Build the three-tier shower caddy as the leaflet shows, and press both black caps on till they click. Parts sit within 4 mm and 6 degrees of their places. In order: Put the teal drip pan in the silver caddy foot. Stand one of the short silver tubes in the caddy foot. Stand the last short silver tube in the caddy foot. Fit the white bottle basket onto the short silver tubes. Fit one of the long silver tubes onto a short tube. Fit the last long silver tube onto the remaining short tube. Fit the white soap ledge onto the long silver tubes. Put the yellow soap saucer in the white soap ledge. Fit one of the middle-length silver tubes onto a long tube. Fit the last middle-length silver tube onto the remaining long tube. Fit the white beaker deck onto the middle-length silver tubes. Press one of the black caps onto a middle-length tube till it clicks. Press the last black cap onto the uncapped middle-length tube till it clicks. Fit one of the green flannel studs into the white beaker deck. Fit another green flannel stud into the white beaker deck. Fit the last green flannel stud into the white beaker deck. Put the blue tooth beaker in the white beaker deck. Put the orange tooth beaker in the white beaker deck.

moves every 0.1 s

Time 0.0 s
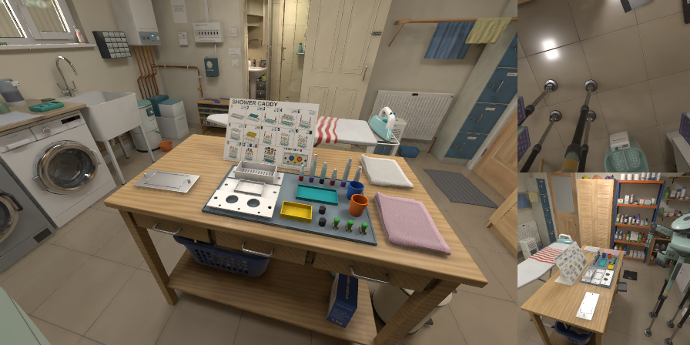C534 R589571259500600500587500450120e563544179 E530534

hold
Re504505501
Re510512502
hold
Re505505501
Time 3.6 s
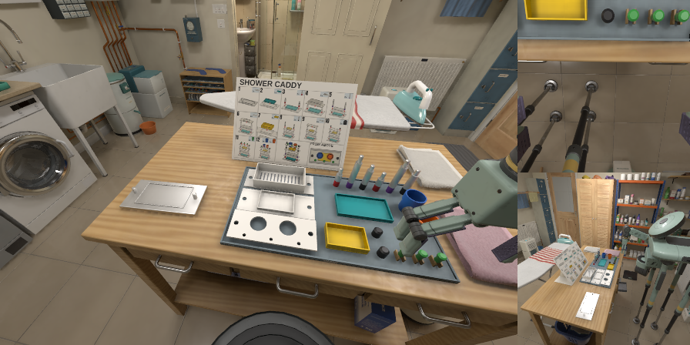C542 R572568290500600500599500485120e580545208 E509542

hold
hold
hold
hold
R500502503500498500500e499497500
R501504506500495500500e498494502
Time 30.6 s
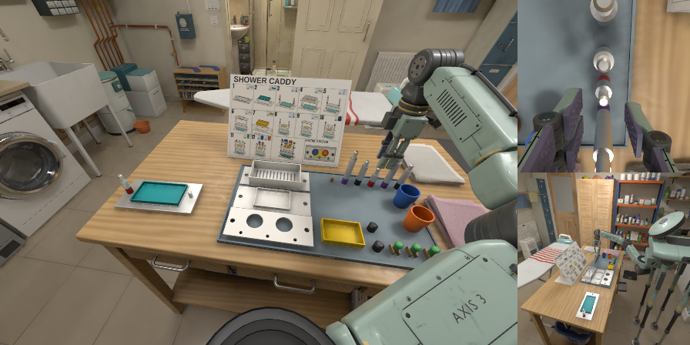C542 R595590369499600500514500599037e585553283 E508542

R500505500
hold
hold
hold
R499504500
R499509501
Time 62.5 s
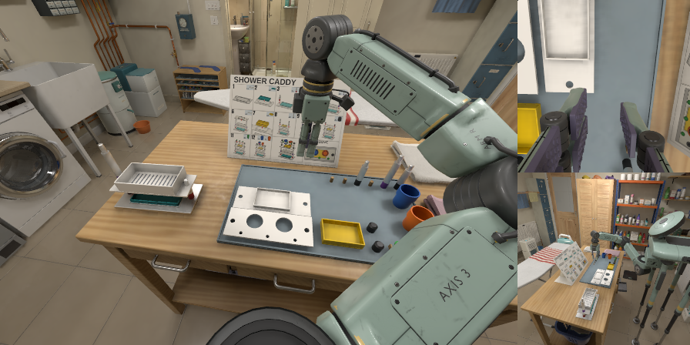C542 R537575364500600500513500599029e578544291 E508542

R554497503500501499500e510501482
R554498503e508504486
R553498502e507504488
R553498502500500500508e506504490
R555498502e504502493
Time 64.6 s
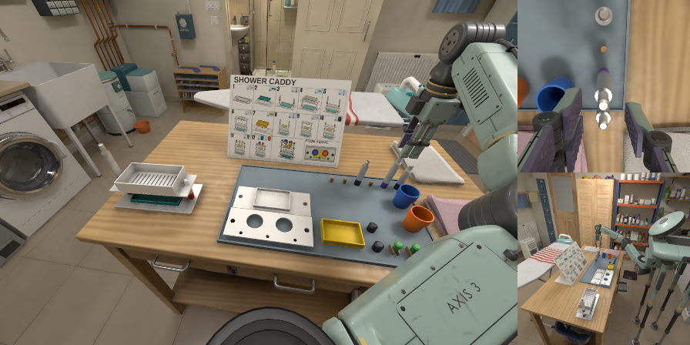C542 R605579368500600500515500599037e583549286 E508542

R499525500
R500530500
R500531500e507514493
R500527500e505510493
R500522500
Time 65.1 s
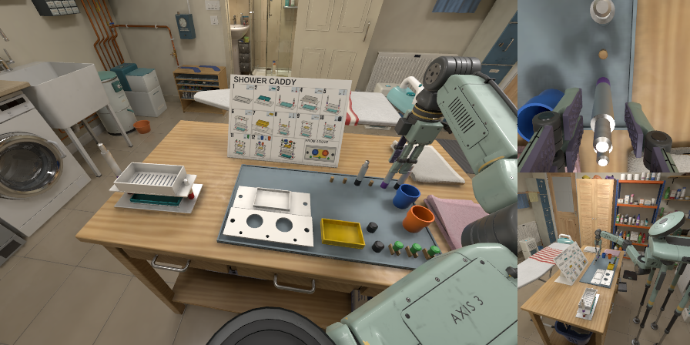C542 R605593368500600500515500599038e586556283 E508542

R500515500
R500509500500500500474
R500505499
hold
R500501500
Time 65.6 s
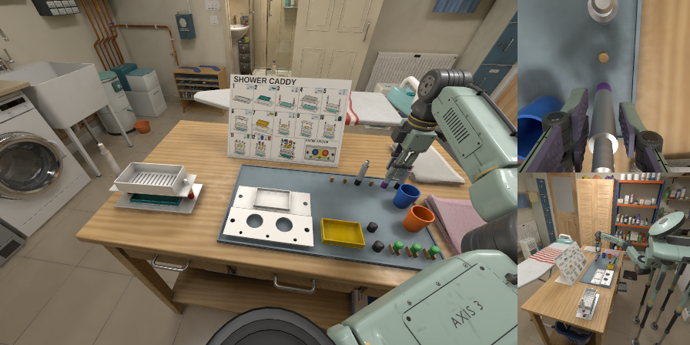C542 R605598367500600500515500599023e587559282 E508542

hold
hold
R500496500
R500490500
R500480500500500500490
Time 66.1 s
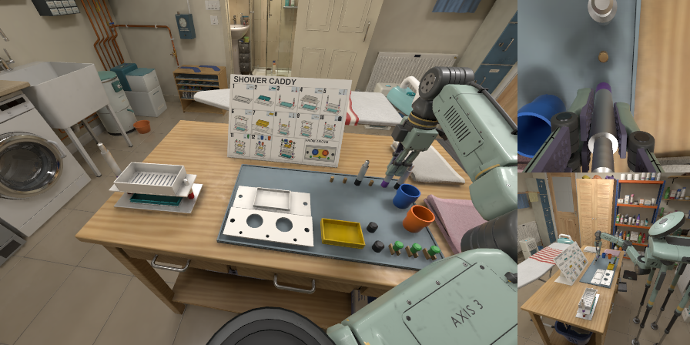C542 R605596368500600500515500599017e587558282 E508542

R499471500
R497460500
R493453500e488472508
R485452499
R474454498
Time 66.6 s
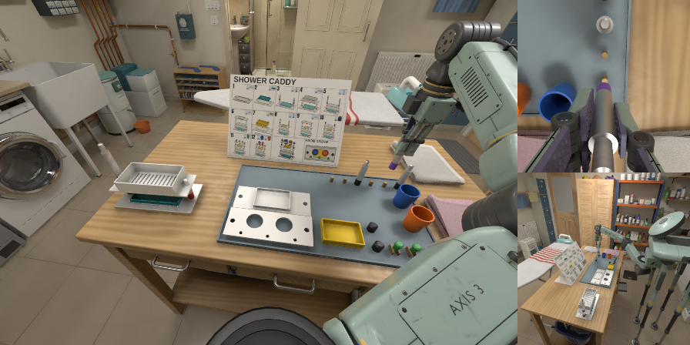C542 R602575367500600500515500599017e582547286 E508542

R462467497500499500500
R452478497e497487494
R447490496
R445497495
R446501496e500500499
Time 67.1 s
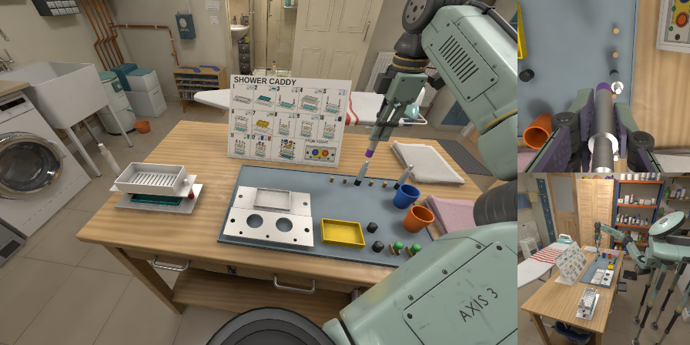C542 R576565365501600500514500599017e581541283 E508542

R445501496e498497502
R444501496500499501500e496496505
R444501496e495496507
R445501496e493496510
R444501496e491495513
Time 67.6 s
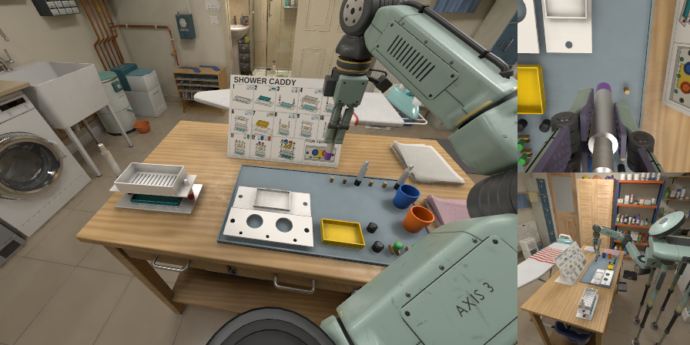C542 R547565363501600500513500599017e578539286 E508542

R444500496499499501500e488494515
R444500496e486492516
R444501496e485492517
R445501496e483492518
R444500496e480491520
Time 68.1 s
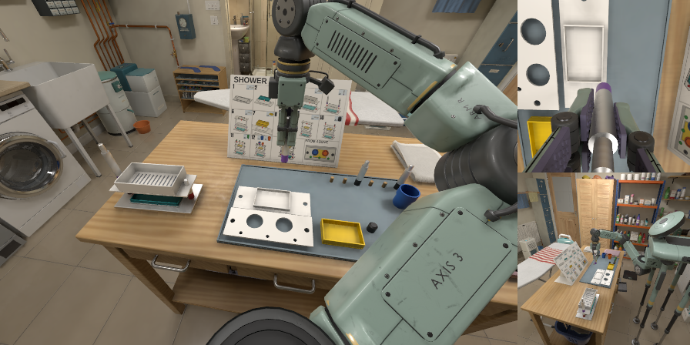C542 R516565361501600500513500599017e570534295 E508542

R445500496500499501500e478491520
R445500496e476491520
R445501496e475499526
R444500496e472505531
R444500496e469502528
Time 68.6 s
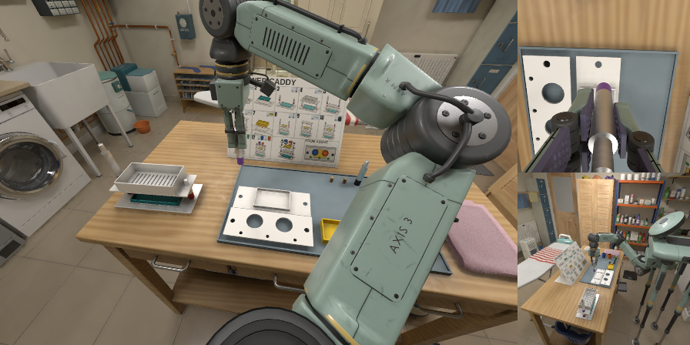C542 R486565358501600500512500599017e556532309 E508542

R445500496500499501500e466495522
R445500496e464500524
R449502496e464508526
R452505496
R461507497
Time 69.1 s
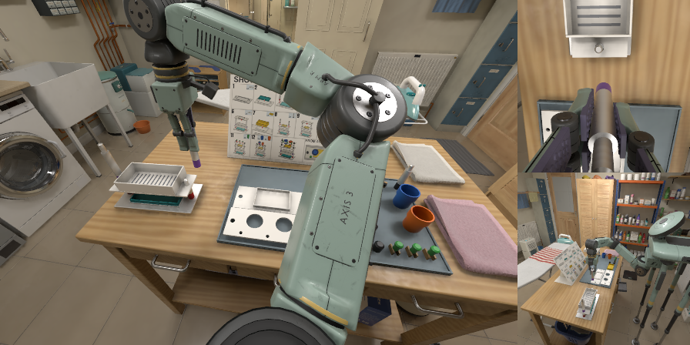C542 R458566356500600499511501599017e536533321 E508542

R472508498501499500500
R484509499
R493508500
R498504500
R500502499
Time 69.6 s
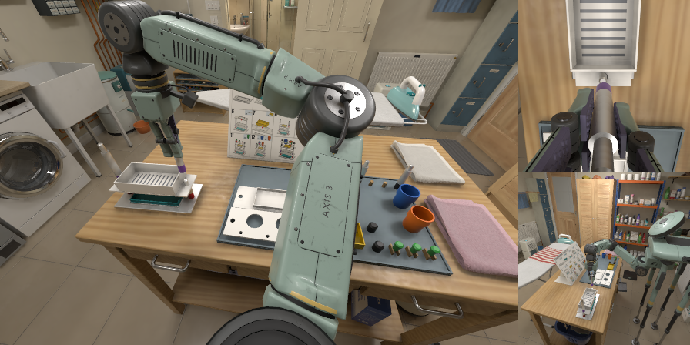C542 R449570355500600500510500599017e530534325 E508542

hold
R500500500
hold
hold
R500504500
R500508500
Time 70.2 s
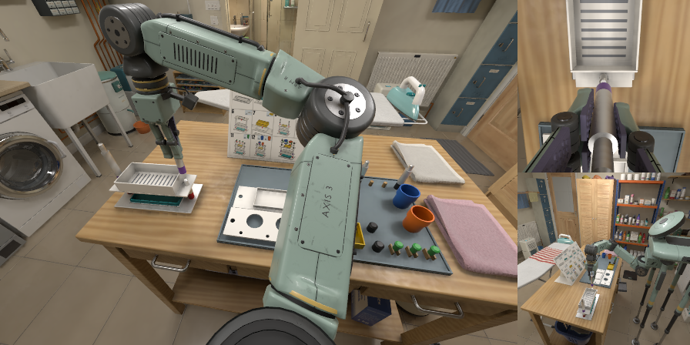C542 R449572355500600500510500600017e531535325 E508542

R500512500e503502500
R500514500
R500513500
R500510500
R500508500
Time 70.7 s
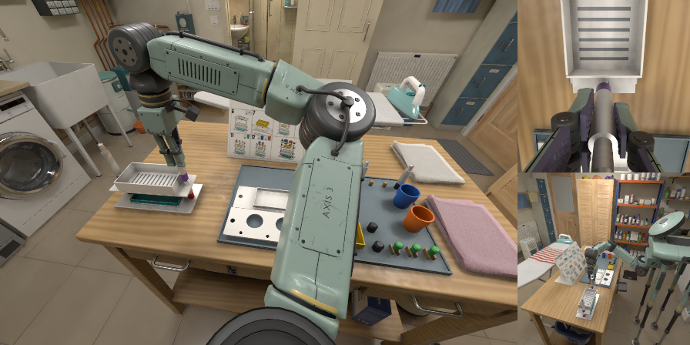C542 R449578355500600500510500599017e532537326 E508542

R500507500
R500509500
R500511500
R500510500
R500507500500500500512
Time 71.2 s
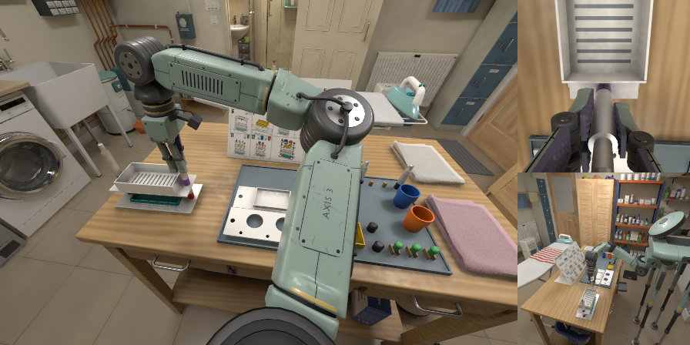C542 R449583355500600500510500599017e533540326 E508542

R500504500
R500502500
hold
hold
hold
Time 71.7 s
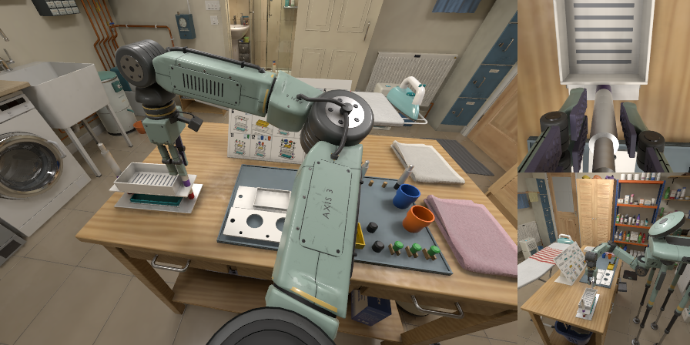C542 R449584355500600500510500600029e533540327 E508542

hold
hold
R504499499e504496497
R509498499500500500509
R517495498
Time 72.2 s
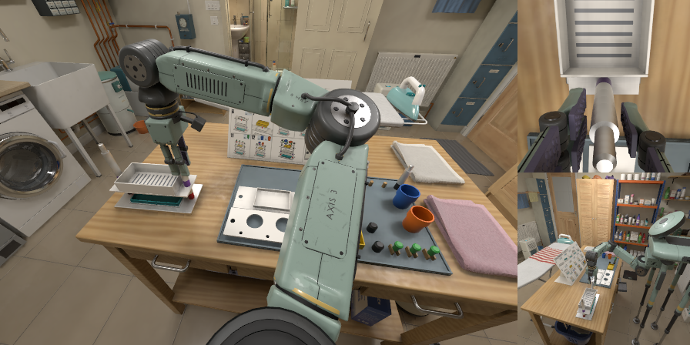C542 R452583355500600500510500599033e535539326 E508542

R524494497
R528497497500494500500
R529502498500488500500e525507490
R527507499499484500500e522509492
R525508499499482500515
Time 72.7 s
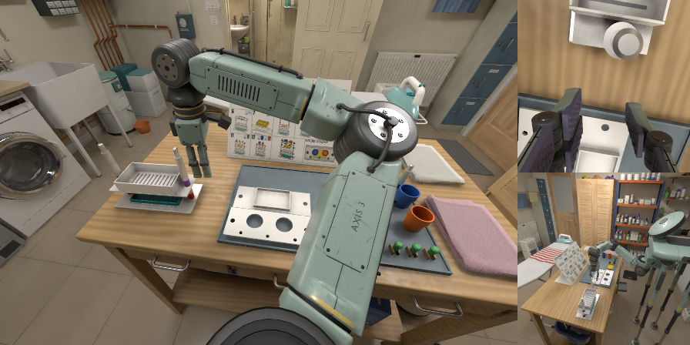C542 R467584354500600500491500600039e547542321 E508542

R522509499500482500500
R522510499500482499523
R522510499500481499500
R522509500500482500519e517512492
R522509499500482500500e517504488
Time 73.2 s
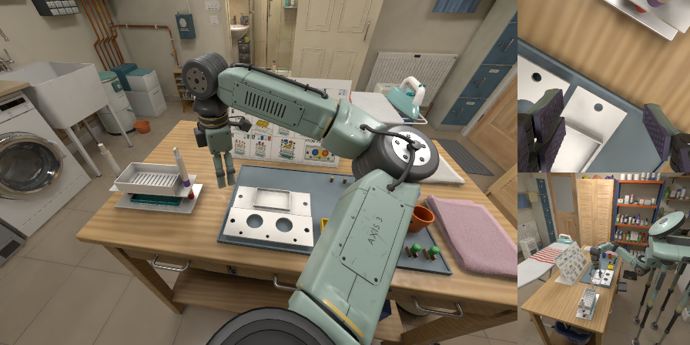C542 R479589353500600500458500591073e557550318 E508542

R522509499500482500515e517498485
R521509499500482500500e516502487
R522509499500482500520e515508489
R522510499500482500500e515505487
R521510500500483499518e514499485
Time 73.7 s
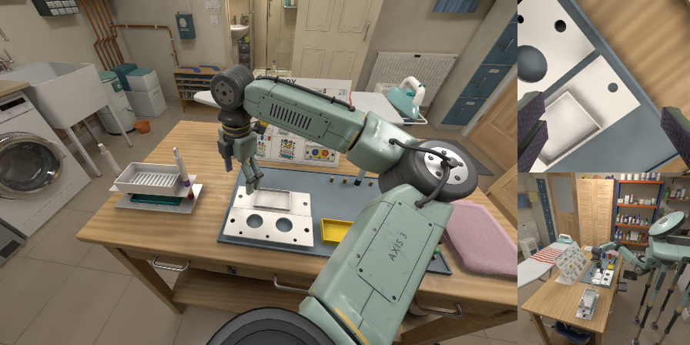C542 R491594353500600500430500571098e567552310 E508542

R519508500500484499500e512500487
R518508499500485500500e512509490
R517508499500486500500e511510491
R517509499500486500512e510503489
R518509499500485500500e510503488
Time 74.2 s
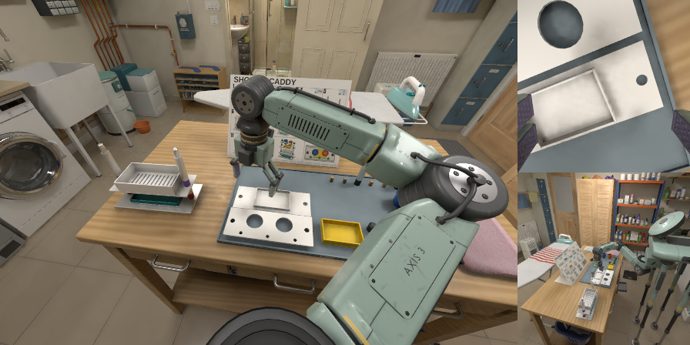C542 R500599352500600500413500549114e574555304 E508542

R519510499500484500500e511510489
R521512499500483500500e512513488
R520513500500483500500e511505486
R518513500500485499500e508496486
R515513499500488499500e507499488
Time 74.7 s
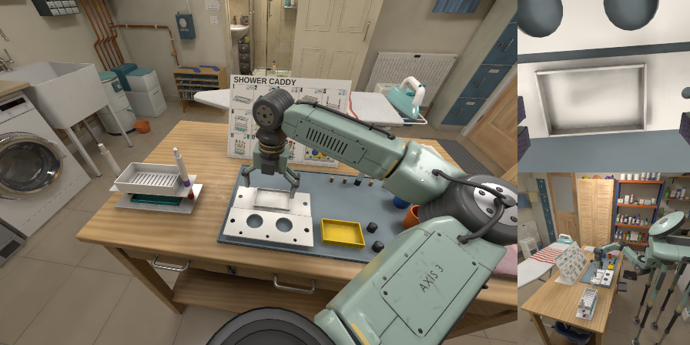C542 R511605352500600500402500520120e580558296 E508542

R509510499500493500500e505504493
R505507500500496500500
R502504500
R501502500
R500501500
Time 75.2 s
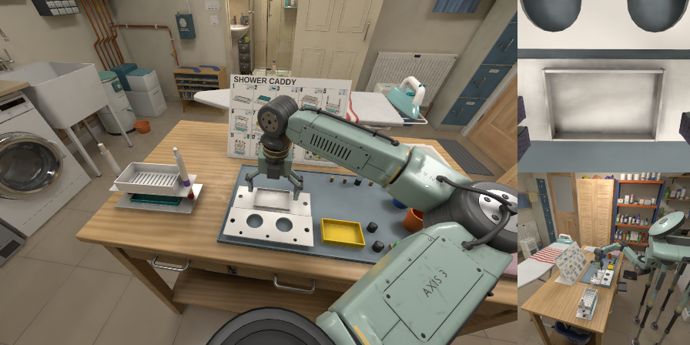C542 R513608352500600500401500515120e581559294 E508542

hold
hold
R500503500
R500506500
R500511499
R499513499
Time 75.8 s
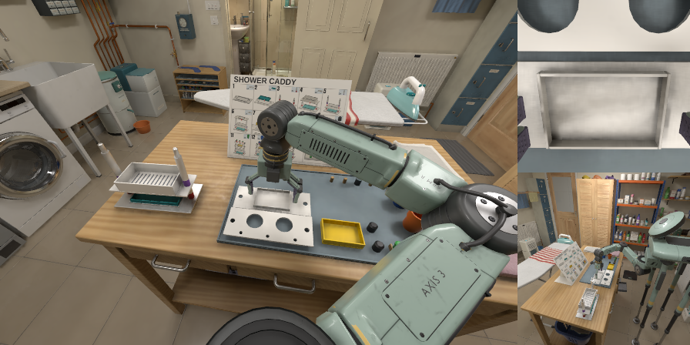C542 R513612352500600500401500515120e581561294 E508542

R499511500
R500507500500500500480
R500504500
R500502500
hold
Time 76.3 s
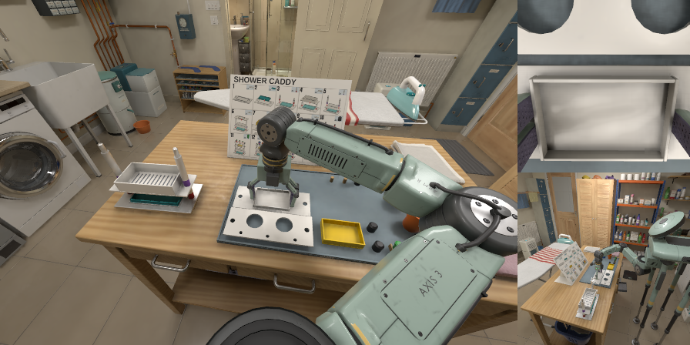C542 R512614352500600500401500515108e582563295 E508542

hold
R500496500
R500491500
R500483500500500500490e498490500
R499475500e497485500
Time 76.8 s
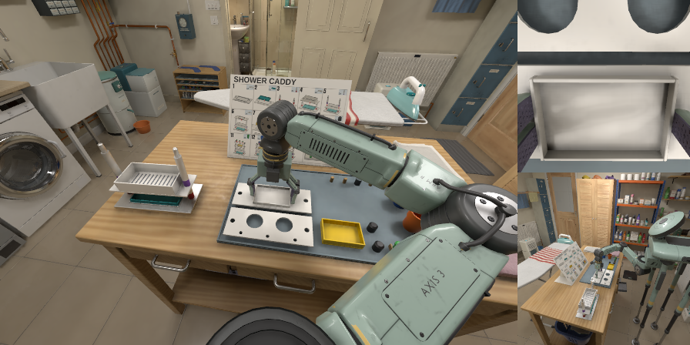C542 R512609352500600500401500515108e581561295 E508542

R497465500e495480501
R494457501e492478504
R489452501e488475507
R485453501e485474509
R480453501500499500500e481473512
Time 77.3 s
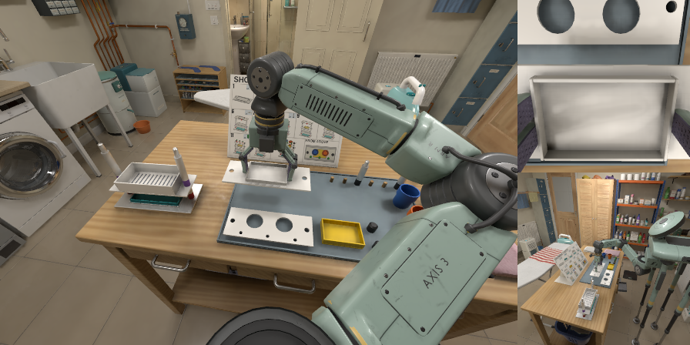C542 R507585352500600500401500515107e576549297 E508542

R475456502e478474514
R468459503e474474517
R463464503e470476519
R459470503500499500500e468478519
R455475503e464480520
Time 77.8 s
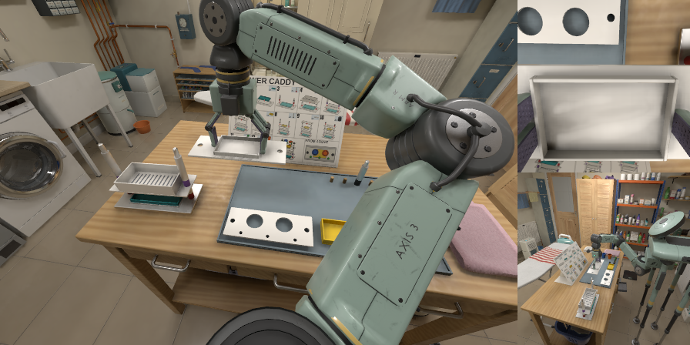C542 R488566354501600500401501513107e561535306 E508542

R452481503e463483520
R450484503500499501500e460485520
R449487504e459495524
R449490504501499501500e458503526
R450492504501499500500e457500521
